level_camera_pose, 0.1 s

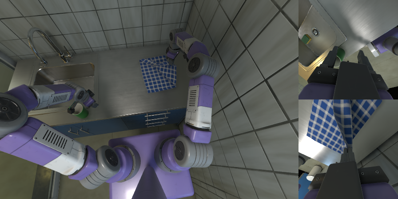R 153 730 606, 0 100 0, 53 0 85, 2. L -346 725 313, -8 97 21, 73 20 -66, 66. Camera 884, 0 91 41, 100 0 0
R538682401500600500553500585002 L413681328492597521573520434066

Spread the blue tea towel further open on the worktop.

R538682401500600500553500585003 L422682332493597523553523418059
